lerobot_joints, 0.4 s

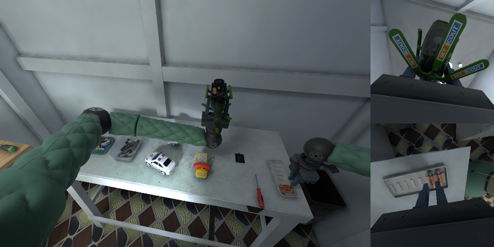R joints 84 74 -106 124 75 -72 -40, 573 -401 66, 0 0 -100, -100 -6 0, 17. L joints 73 26 -99 105 -111 -102 97, 651 -30 399, 0 1 100, -1 100 -1, 57. Torso joints 669. Base. Head 9 39. Camera 147 10 688, 76 13 -64, 16 -99 0
{"right_j1.pos": 83.7, "right_j2.pos": 74.2, "right_j3.pos": -106.4, "right_j4.pos": 124.4, "right_j5.pos": 74.9, "right_j6.pos": -72.5, "right_j7.pos": -40.4, "right_grip.pos": 15, "left_j1.pos": 72.6, "left_j2.pos": 26.3, "left_j3.pos": -99.5, "left_j4.pos": 105.5, "left_j5.pos": -110.6, "left_j6.pos": -102.4, "left_j7.pos": 96.7, "left_grip.pos": 52, "t1.pos": 668.8, "forward.pos": 0.0, "left.pos": 0.0, "turn_left.pos": 0.0, "pan.pos": 9.4, "tilt.pos": 39.0}

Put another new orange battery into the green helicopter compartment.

{"right_j1.pos": 80.3, "right_j2.pos": 73.0, "right_j3.pos": -107.3, "right_j4.pos": 122.0, "right_j5.pos": 72.3, "right_j6.pos": -69.2, "right_j7.pos": -41.0, "right_grip.pos": 15, "left_j1.pos": 72.5, "left_j2.pos": 26.3, "left_j3.pos": -99.5, "left_j4.pos": 105.5, "left_j5.pos": -110.7, "left_j6.pos": -102.4, "left_j7.pos": 96.7, "left_grip.pos": 43, "t1.pos": 669.2, "forward.pos": 0.1, "left.pos": 0.0, "turn_left.pos": 0.0, "pan.pos": 9.4, "tilt.pos": 39.0}
